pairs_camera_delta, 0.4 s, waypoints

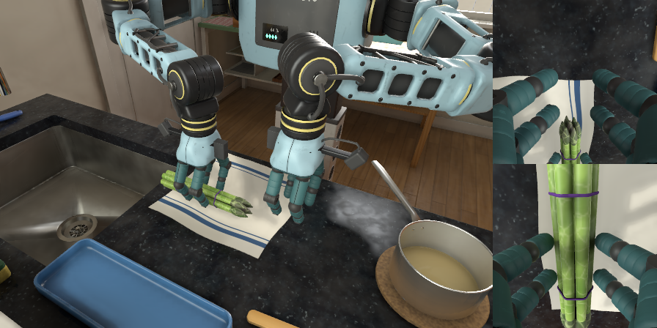R -81 50 642, -1 82 58, 50 -49 71, 33, tips 19 -25 131, 19 25 131, -19 25 131, -19 -25 131. L 75 61 529, 0 81 58, -50 50 -70, 28, tips 19 22 132, 19 -22 131, -19 -22 131, -19 22 131. Base. Camera 485, 1 -81 -58

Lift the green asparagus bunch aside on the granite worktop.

R: position x=+53 y=-19 z=+68 rotation rx=+0.8 ry=+0.1 rz=-0.3 grip=-15 thumb thumb_x=+0 thumb_y=+5 thumb_z=-1 index index_x=+0 index_y=-8 index_z=-2 middle middle_x=+0 middle_y=-8 middle_z=-2 ring ring_x=+0 ring_y=+8 ring_z=-2 | L: position x=+0 y=+0 z=+0 grip=+1 thumb thumb_x=+0 thumb_y=+0 thumb_z=+0 index index_x=+0 index_y=+0 index_z=+0 middle middle_x=+0 middle_y=+0 middle_z=+0 ring ring_x=+0 ring_y=+0 ring_z=+0 | base forward=+0 left=+0 turn_left=+0.0
